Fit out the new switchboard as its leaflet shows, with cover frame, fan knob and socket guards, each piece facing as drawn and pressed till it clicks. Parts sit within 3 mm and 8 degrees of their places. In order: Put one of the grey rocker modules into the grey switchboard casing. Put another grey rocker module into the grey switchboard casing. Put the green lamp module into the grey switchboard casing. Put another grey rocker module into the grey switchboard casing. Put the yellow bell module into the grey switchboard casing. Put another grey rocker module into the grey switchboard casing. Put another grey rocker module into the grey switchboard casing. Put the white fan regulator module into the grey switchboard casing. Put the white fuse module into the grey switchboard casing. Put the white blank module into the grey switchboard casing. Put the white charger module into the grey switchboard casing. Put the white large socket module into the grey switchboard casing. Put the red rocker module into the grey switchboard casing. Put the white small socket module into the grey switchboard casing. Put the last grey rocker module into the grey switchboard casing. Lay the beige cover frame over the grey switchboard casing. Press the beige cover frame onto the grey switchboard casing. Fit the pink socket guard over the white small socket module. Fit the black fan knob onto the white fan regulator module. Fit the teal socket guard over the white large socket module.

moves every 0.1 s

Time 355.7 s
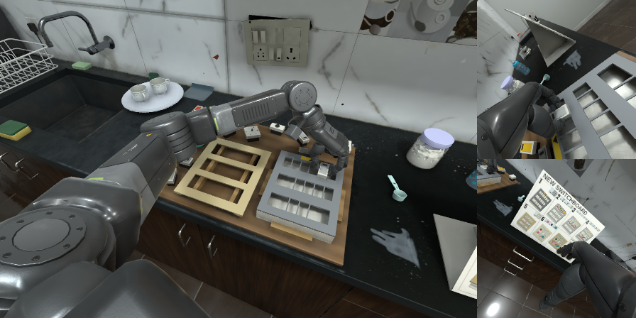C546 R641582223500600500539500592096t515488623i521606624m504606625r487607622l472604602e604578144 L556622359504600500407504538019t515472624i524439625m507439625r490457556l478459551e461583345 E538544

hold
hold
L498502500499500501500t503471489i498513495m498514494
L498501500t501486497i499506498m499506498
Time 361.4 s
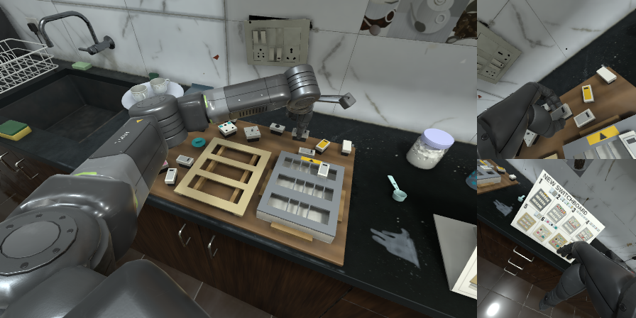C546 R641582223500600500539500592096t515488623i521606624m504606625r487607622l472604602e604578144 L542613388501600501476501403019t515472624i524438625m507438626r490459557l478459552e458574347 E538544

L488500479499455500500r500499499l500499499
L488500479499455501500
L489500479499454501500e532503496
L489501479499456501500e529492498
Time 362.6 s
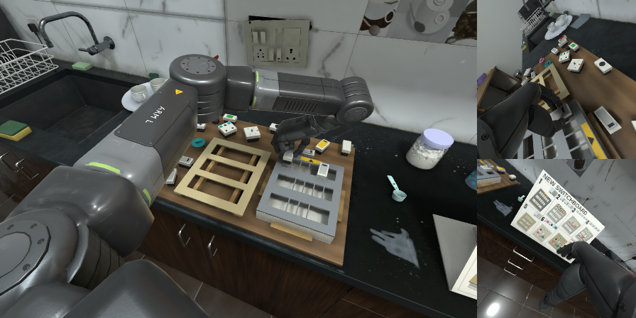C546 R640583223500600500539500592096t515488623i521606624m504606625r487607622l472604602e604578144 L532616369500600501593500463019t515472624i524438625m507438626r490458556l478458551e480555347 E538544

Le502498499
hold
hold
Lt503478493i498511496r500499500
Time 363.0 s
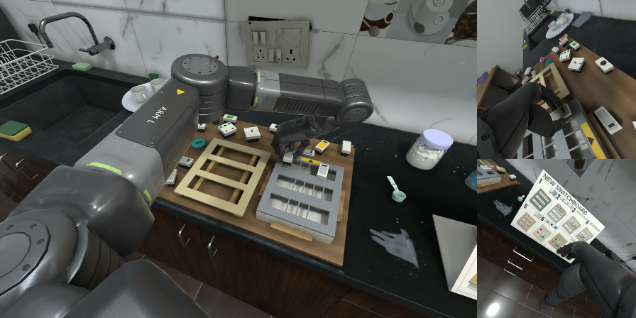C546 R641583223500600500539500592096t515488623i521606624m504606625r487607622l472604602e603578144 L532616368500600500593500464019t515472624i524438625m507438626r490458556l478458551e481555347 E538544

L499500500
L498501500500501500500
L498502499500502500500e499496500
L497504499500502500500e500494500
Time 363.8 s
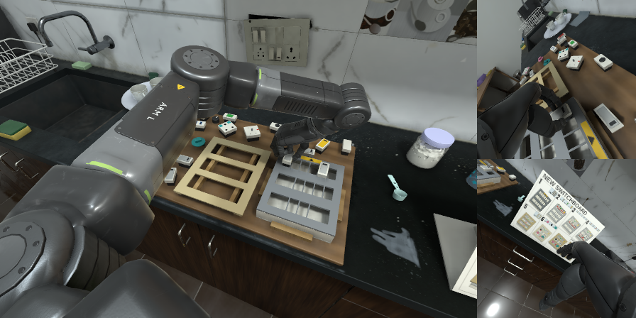C546 R640582223500600500539500592096t515488623i521606624m504606625r487607622l472604602e604578144 L532618368500600500592500462019t516472624i524438625m507438625r490457556l478458551e481553346 E538544

hold
hold
hold
Lt503476492m499513495
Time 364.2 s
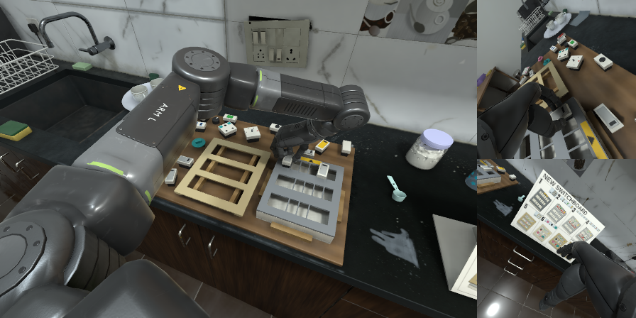C546 R640583223500600500539500592096t515488623i521606624m504606625r487607622l472604602e604578144 L532619368500600500592500462019t516472624i524438625m507438625r490457556l478458551e481552346 E538544

L499502501t504470488i497515495m499516493
L499504501499500500500t504469488e504497499
L500506501e505497499
L500507501i498515494m498516492e505498499
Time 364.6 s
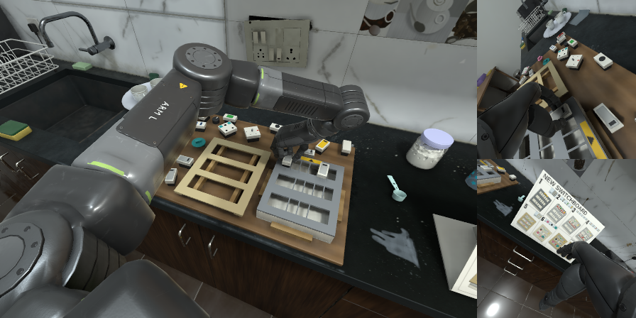C546 R640582223500600500539500592096t515488623i521606624m504606625r487607622l472604602e604577144 L532619368500600499592500462019t516471624i523438625m508438625r490457556l478458551e482550346 E538544

L499508501e505499499
L500506501e503501499
L499508500e503505500
L499509500
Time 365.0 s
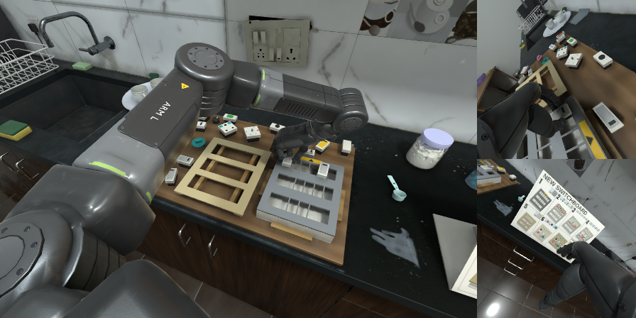C545 R640582223500600500539500592096t515488623i521606624m504606625r487607622l472604602e604577144 L532621368500600500592500462018t516472624i524438625m507439625r490457556l478458551e483551346 E538544

L500510501
L500512501
L499513501
L500513500t503469487m498515493
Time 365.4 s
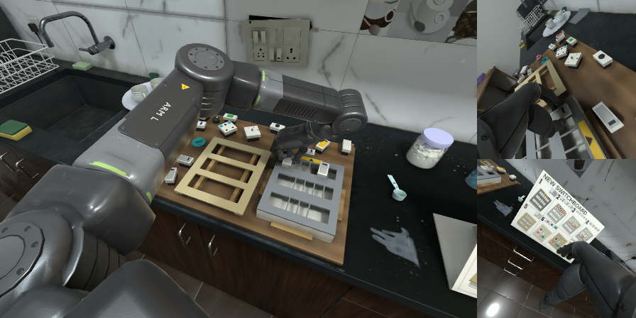C545 R640582223500600500539500592096t515488623i521606624m504606625r487607622l472604602e604578145 L532622369500600500592500462018t516472624i524439624m507439625r490457556l478458551e483551347 E538544

L500515501
L500517500
L500519500
L500501501499500500500
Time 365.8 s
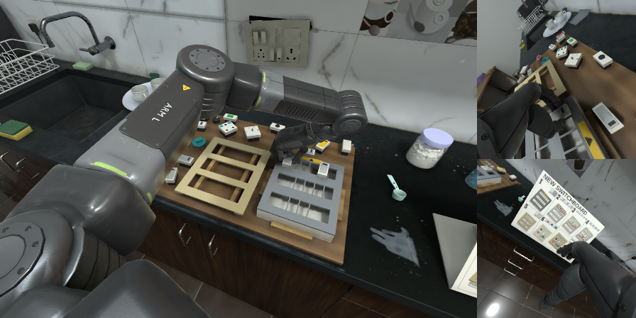C545 R640582223500600500539500592096t515488623i521606624m504606625r487607622l472604602e604577145 L532622369500600501593501462018t515472624i524439624m506440624r490457556l478458551e483552347 E538544

hold
hold
hold
hold
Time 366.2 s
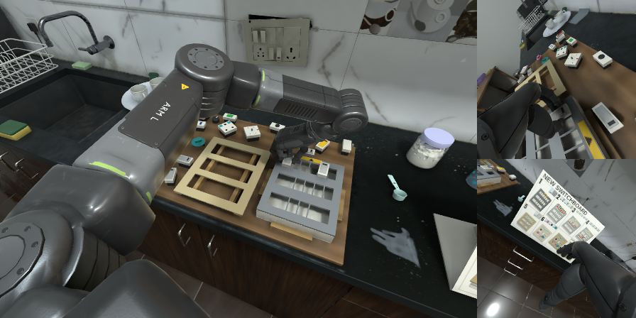C546 R640582223500600500539500592096t515488623i521606624m504606625r487607622l472604602e604577144 L532621368500600500593500462019t515472624i524438624m505439625r490457556l478458551e482551346 E538544

hold
L499501500499500500500t502484496i499507498m500508497
L499500500t499500500i500501500m500501500e503495499
Lt500501500i500499500m500499500
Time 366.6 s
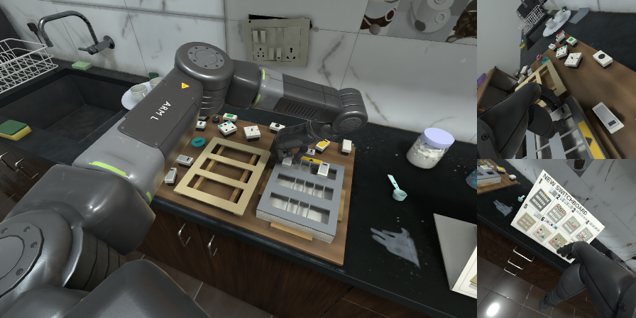C546 R640582223500600500539500592096t515488623i521606624m504606625r487607622l472604602e604577144 L532621368500600499593500462021t515474624i524438625m506438625r490457556l478458551e482551346 E538544

Lt500501500i500498500m500498500
Lt500501500i500498500m500498500
L499499500t500502500i500497500m500497500
L499494500t500504500i500493500m500492500r500501502l501502502e503493499
L499487501500501500500t500503500i500492500m500491500r500502506l501503503e500489499
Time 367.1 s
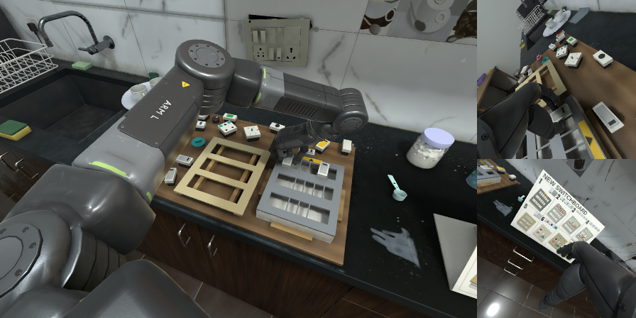C546 R640582223500600500539500592096t515488623i521606624m504606625r487607622l472604602e604577144 L532621368500600499593500462028t515476624i524434625m506434625r490457557l478459551e483549346 E538544

L496481506500504500500t500501500i500495500m500495500r500501505l501502506e495485500
L490481512500508500500r500501503l500501505
L482487524500516500500m501501500r500500502
L475495535500524500500r500500502l500500502
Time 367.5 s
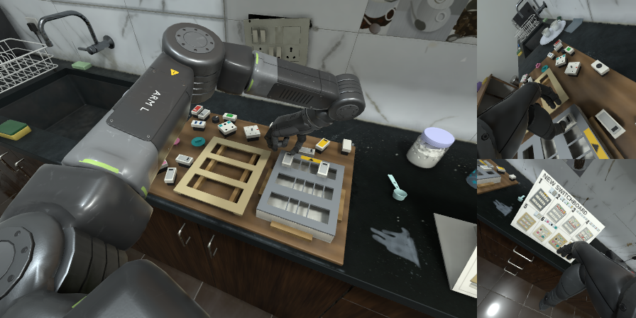C546 R640582223500600500539500592096t515488623i521606624m504606625r487607622l472604602e603577144 L528614373499600499587500451034t515478624i524429625m506429625r490459562l479461557e477543346 E538544

L467500546500532500500r500500502l500500502
L462500553500537499500r500500502
L460499556500540499500r500500502
L459499557500541499500i500501501
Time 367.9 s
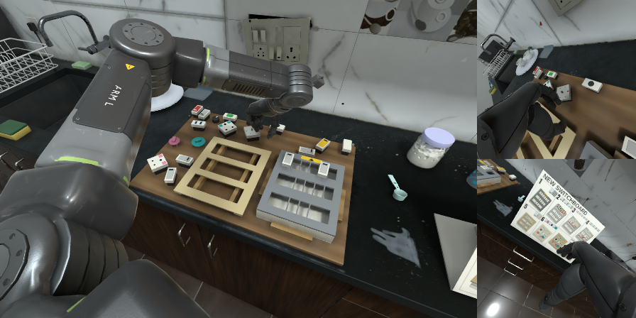C546 R640582223500600500539500592096t515488623i521606624m504606625r487607622l472604602e604577144 L514614392500600499554499416034t515477624i524429625m507429625r490459565l478461559e456543348 E538544

L460500556500541499500r500501501
L460500556500540499500r500501501e450507492
L462502553501538499500e462507492
L465503549501535499500
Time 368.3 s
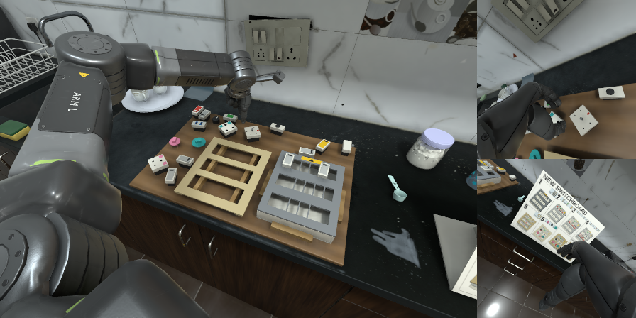C546 R641582223500600500539500592096t515488623i521606624m504606625r487607622l472604602e604578144 L498615414499600498501498400033t515477624i524430626m507429625r490460566l478461559e436546345 E538544

L472510541501529499500
L478515533501522499500
L486517521501514499500
L494513511501507499500
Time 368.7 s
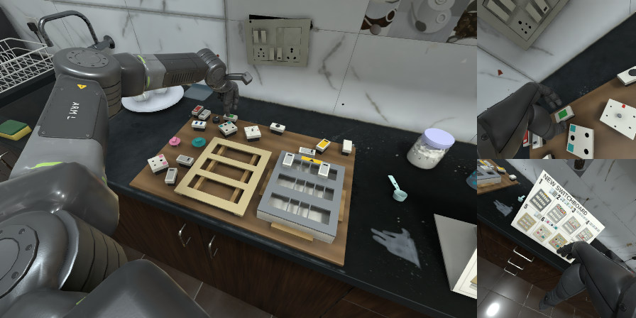C546 R641582223500600500539500592096t515488623i521606624m504606625r487607622l472604602e604578143 L488620427499600499468499405033t515477624i524430626m507429625r490460566l478461559e434552345 E538544

L499507504
hold
hold
hold
hold
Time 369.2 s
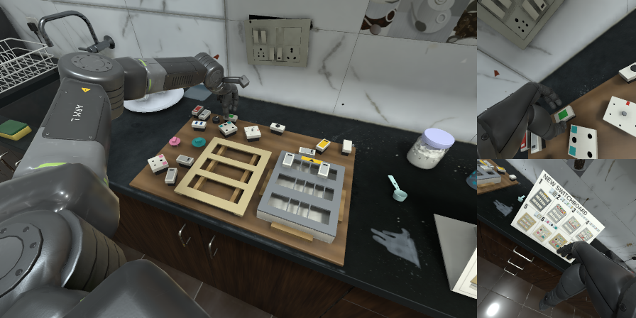C546 R641582223500600500539500592096t515488623i521606624m504606625r487607622l472604602e604578144 L488622429500600499466499406033t515477624i524430626m507429625r490460566l478461559e434553345 E538544

hold
L501500500
hold
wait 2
L500501500
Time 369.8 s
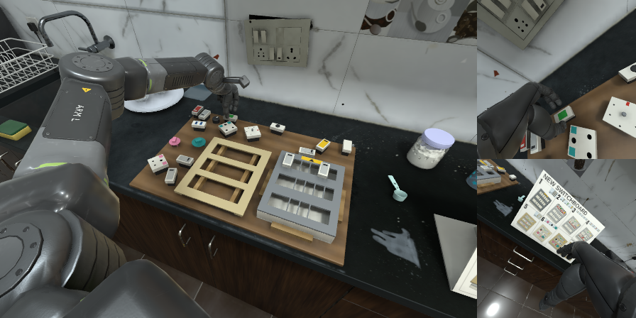C546 R641582223500600500539500592096t515488623i521606624m504606625r487607622l472604602e604578144 L488622429500600500466500406033t515477624i524430626m507429625r490460566l478461559e435553345 E538544

L500504500
L500507500
L499508500
L499508500
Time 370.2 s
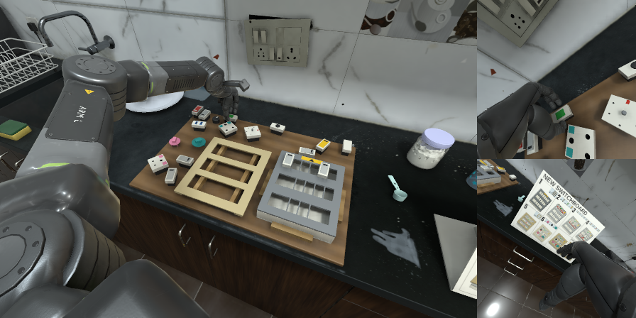C546 R641582223500600500539500592096t515488623i521606624m504606625r487607622l472604602e604578144 L488625428500600499466499406033t515477624i524430626m507429625r490460566l478461559e435554345 E538544

L500506500
L500503500
hold
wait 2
Lt500498501i500504500m500502501
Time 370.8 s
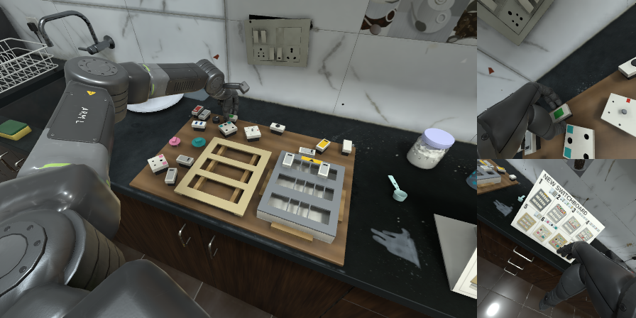C546 R641582223500600500539500592096t515488623i521606624m504606625r487607622l472604602e604578144 L488627428500600499466499406033t515477624i524430626m507429625r490460566l478461559e435555345 E538544

Lt500496501i500506500m500504501
Lt500496500i500506500m500505500
Lt500494500i500506500m500506500
Lt500494500i500506500m500506500
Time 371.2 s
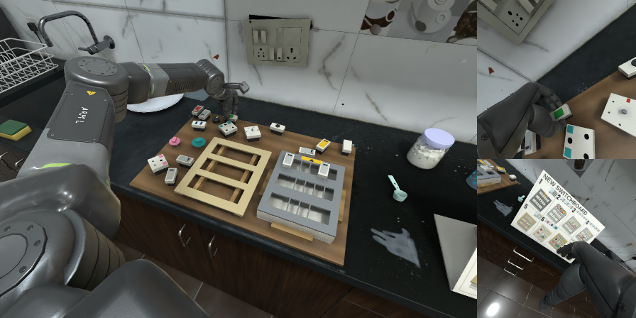C546 R641582223500600500539500592096t515488623i521606624m504606625r487607622l472604602e604578144 L488627429500600499466499406024t515473625i524436626m507434626r490460566l478461559e435555345 E538544

Lt500499500i500502500m500506500
Lt501495499i499504499m500503499
Lt501485495i498508497m499505496r500499498l501500498
Lt502476492i498511496m499508495r500500497
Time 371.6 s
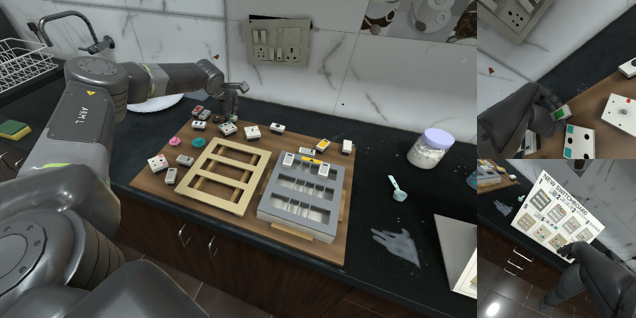C546 R641582223500600500539500592096t515488623i521606624m504606625r487607622l472604602e604578144 L488627429500600499466499406021t515473625i524438626m507437626r490460565l479461559e435555345 E538544

Lt502475492i498512496m499510496l501499497
L500498500i498513496r500500497
L500493500m500511496r500500497l501500498
L501485499501501500500l500500498
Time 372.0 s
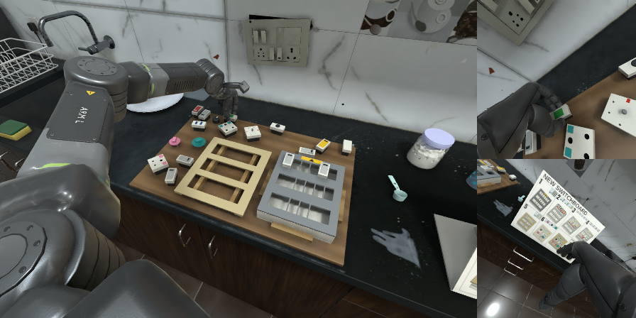C546 R641582223500600500539500592096t515488623i521606624m504606625r487607622l472604602e604578144 L488626428500600499466499406019t514471624i524438626m506437625r490460562l479460556e435555345 E538544

L504474495500503500500r500500497l500500498
L509465489500507500500e490485496
L517463479500514500500r499500497l500499498e488483495
L524469469500521500500
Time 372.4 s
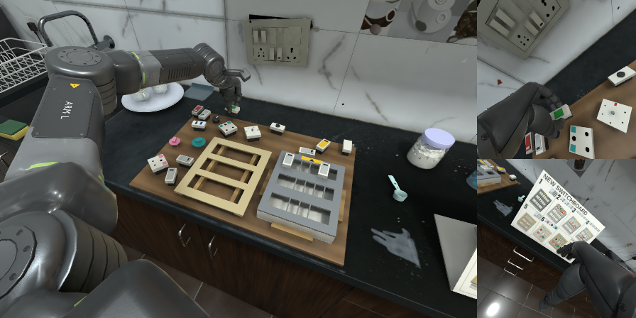C546 R641582223500600500539500592096t515488623i521606624m504606625r487607622l472604602e604578144 L492614424500600500457500410019t514471624i524438626m507437625r490460559l479460553e431550344 E538544

L533481459499528500500
L539492453499533500500t503477492r500499499l500499498
L543498449500536500500
L543500448500536500500e506503503
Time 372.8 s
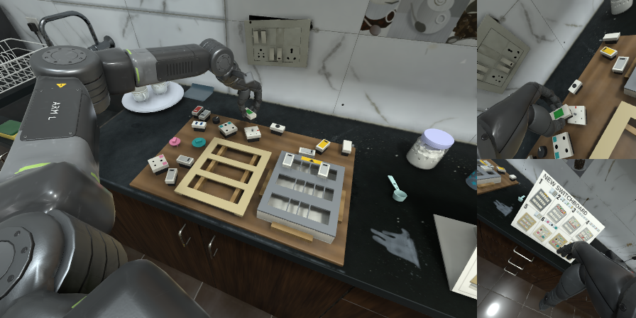C546 R641582223500600500539500592096t515488623i521606624m504606625r487607622l472604602e604578144 L507609406500600501422500437019t514471624i524438626m507437625r490459557l478459551e429550343 E538544

L543501448499536500500r500499499e511502504
L543500448499536500500e517503506
L543500448499537500500e522505507
L542500449499536499500r500498499e527505508
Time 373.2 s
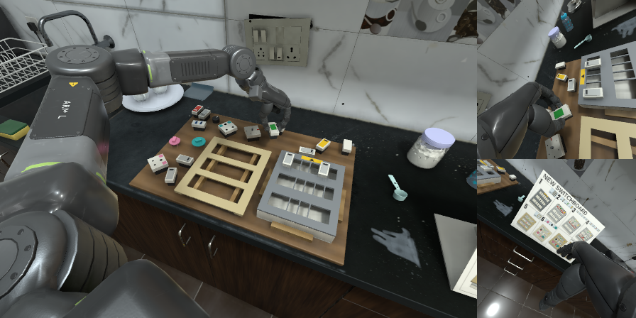C546 R641582223500600500539500592096t515488623i521606624m504606625r487607622l472604602e604577144 L525608385499600501401499483019t514471624i524438626m507437625r490458556l478459551e435550345 E538544

L541502451499534499500e531506508
L538505454499532500500e534506507
L530510464499526500500
L522514474500519500500
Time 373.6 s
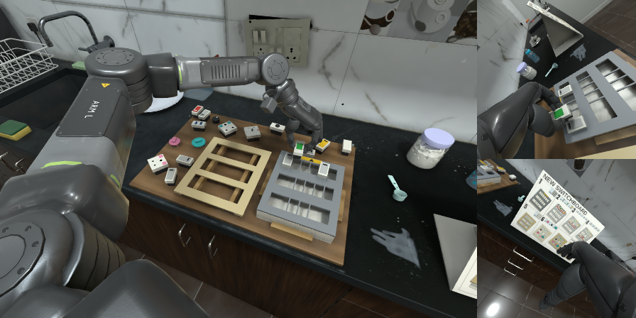C546 R641582223500600500539500592096t515488623i521606624m504606625r487607622l472604602e604578144 L541611367500600501404500527019t514471624i524438626m507437625r490457556l478459551e447553348 E538544

L511516485500511500500
L505511493
L500506498
hold
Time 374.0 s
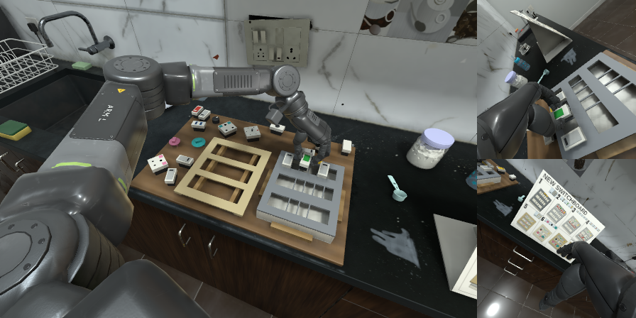C546 R641582223500600500539500592096t515488623i521606624m504606625r487607622l472604602e604578144 L544616363500600501407499537019t514471624i524438626m507437625r490457556l478459551e451556349 E538544

hold
hold
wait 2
L498500501
hold
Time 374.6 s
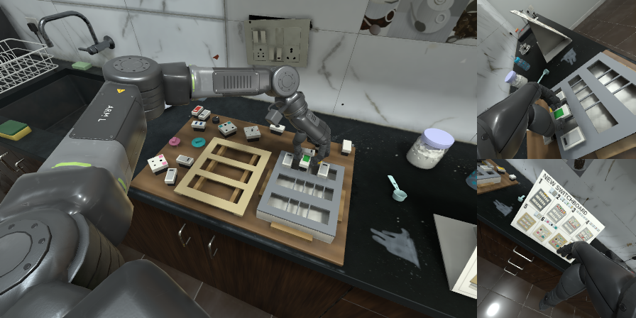C546 R641582223500600500539500592096t515488623i521606624m504606625r487607622l472604602e604578144 L544616363500600501407499536019t514471624i524438626m507437625r490457556l478459551e451556349 E538544

hold
hold
L500499501499500499500
L500499501498499499500
L500500501498498498500
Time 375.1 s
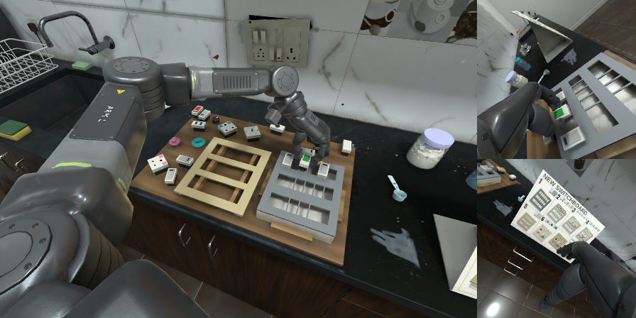C546 R641582223500600500539500592096t515488623i521606624m504606625r487607622l472604602e604578144 L544616363500600499407501536019t514471624i524438626m507437625r490457556l478459551e451557349 E538544

L500500501498497498500t504477492m498511495
L500501501498497498500
L500503501
L500505501
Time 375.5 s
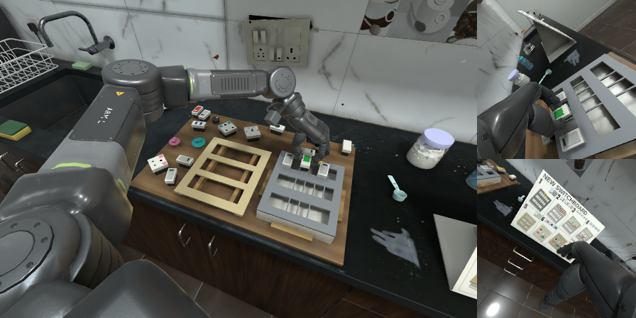C546 R641582223500600500539500592096t515488623i521606624m504606625r487607622l472604602e604578144 L544617364503600497406504533019t515471624i524438626m505437625r490457556l478459551e450558349 E538544

L500505500
L499504500
L499499501m500509496
hold
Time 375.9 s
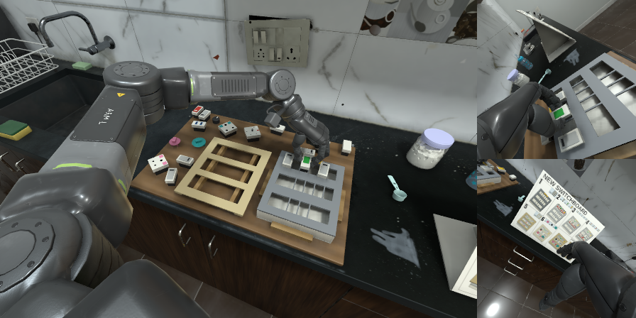C546 R641582223500600500539500592096t515488623i521606624m504606625r487607622l472604602e604578144 L545617364503600497406504533019t516471624i524438626m505438625r490457556l478459551e450558349 E538544

L500499501
hold
hold
L499500500t502477492
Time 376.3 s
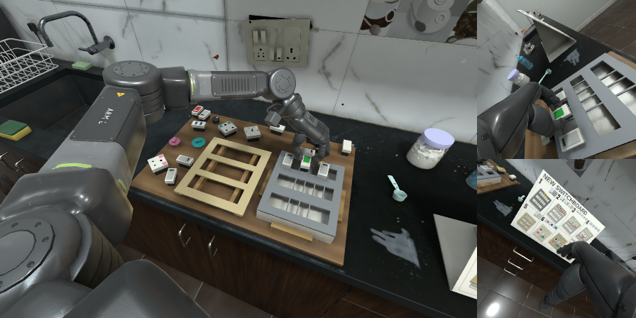C546 R641582223500600500539500592096t515488623i521606624m504606625r487607622l472604602e604578144 L545617364503600497406504533019t516471624i524438626m506437625r490457556l478459551e450558349 E538544

hold
L499499500
L499497500
L499496500
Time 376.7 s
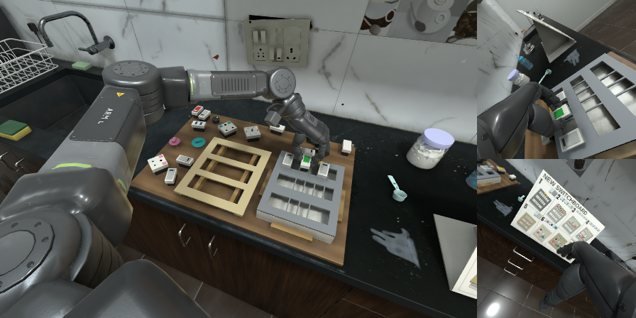C546 R641582223500600500539500592096t515488623i521606624m504606625r487607622l472604602e604578144 L544617364503600497406504533019t515471624i524438626m506437625r490457556l478459551e450558349 E538544

L499496500
hold
Lt501477492i498514495m500509497
hold
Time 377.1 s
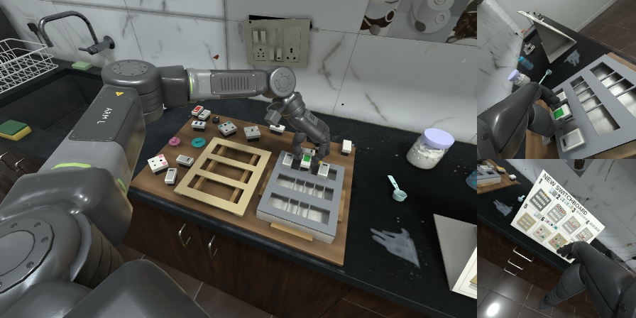C546 R641582223500600500539500592096t515488623i521606624m504606625r487607622l472604602e604578144 L544616364503600497406504533019t514471624i524438626m506437625r490457556l478459551e450558349 E538544

hold
L500499501500501500500
L500499501499502501500
L500500500499502502500
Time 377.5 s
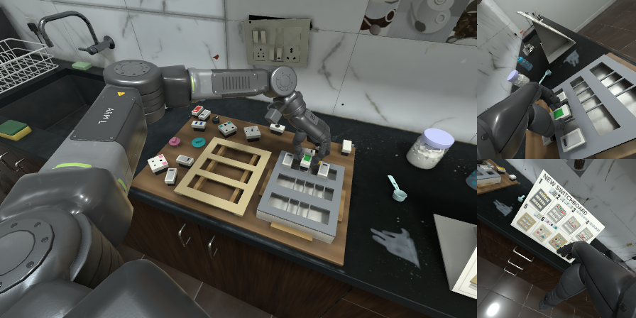C546 R641582223500600500539500592096t515488623i521606624m504606625r487607622l472604602e604578144 L545616364502600496406503534019t514471624i524438626m506436626r490457556l478459551e451558349 E538544

L500500501499502503500
L500501501499502502500
L500503500
L499505500
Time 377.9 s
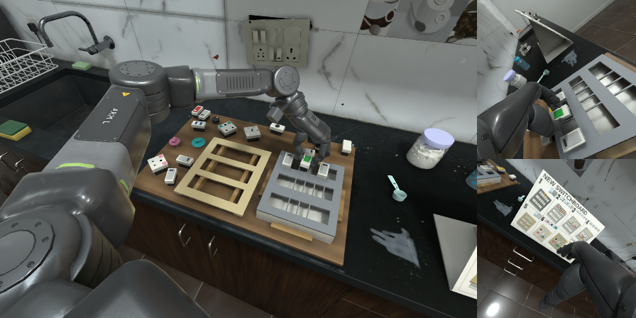C546 R641582223500600500539500592096t515488623i521606624m504606625r487607622l472604602e604578144 L545617364500600495407501536019t514471624i524438626m506437626r490457556l478459551e453558349 E538544

L499505500
L499505501
hold
hold
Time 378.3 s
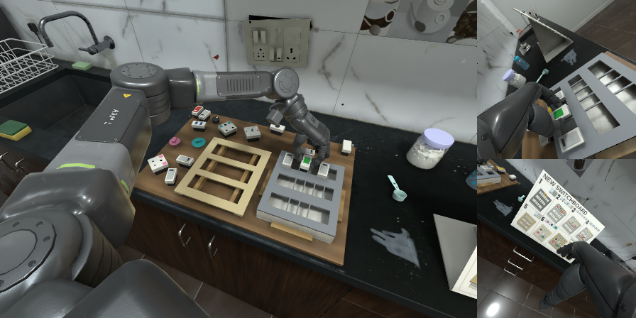C546 R641582223500600500539500592096t515488623i521606624m504606625r487607622l472604602e604578144 L545618364500600495407501536019t514471624i524438626m506437625r490457556l478459551e453559349 E538544

hold
L499502500t504470489i498517493m499514494
L499504500501501501500t504469488i497518493
L499506500t504468487m500515493
L499507501m500514494
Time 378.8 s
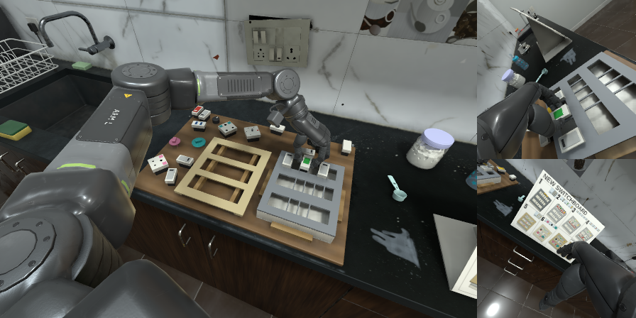C546 R641582223500600500539500592096t515488623i521606624m504606625r487607622l472604602e604578144 L545619364499600496407500537019t514471624i523438626m506438625r490457556l478459551e454559349 E538544

L499508501
L499508501
L499508501
L499509501
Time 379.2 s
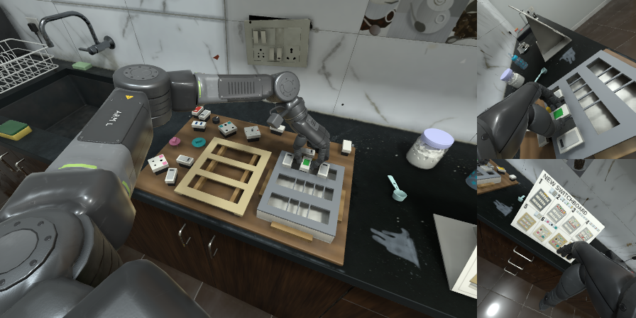C546 R641582223500600500539500592096t515488623i521606624m504606625r487607622l472604602e604578144 L545620364499600496407501537018t514471624i523438626m506438625r490457556l478459551e454560349 E538544

L499511501
L499512501
L498514501
L499514501
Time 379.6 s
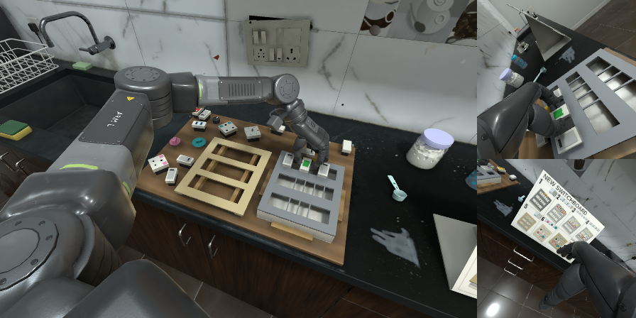C545 R641582223500600500539500592096t515488623i521606624m504606625r487607622l472604602e604578144 L545622364499600496407501537018t514471624i523438626m506438625r490457556l478459551e454561350 E538544

L499514501m500514494
L499516501
L499518501499500501500
L498520501
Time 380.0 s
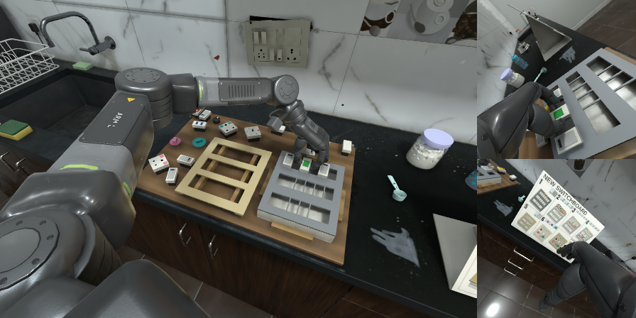C545 R641582223500600500539500592096t515488623i521606624m504606625r487607622l472604602e604578145 L546622365500600496407502536018t515472624i523439625m507438624r490457556l478459551e455562350 E538544

L500501502500500501500
hold
L500502502
L499502501
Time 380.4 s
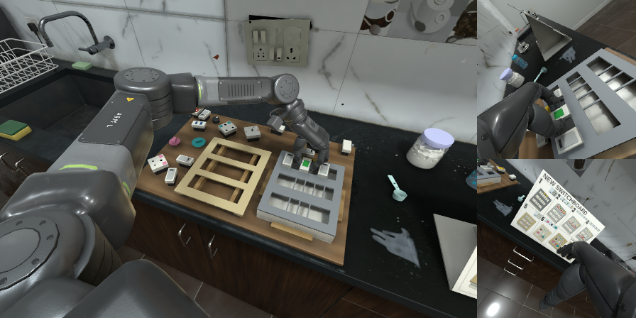C546 R641582223500600500539500592096t515488623i521606624m504606625r487607622l472604602e604577144 L545622364500600496407501536019t515472624i523439625m507438625r490457556l478459551e454561349 E538544

hold
hold
L499502501499500501500t503474491i499512495m499511495
L499501501t501491498i500504499m499504499
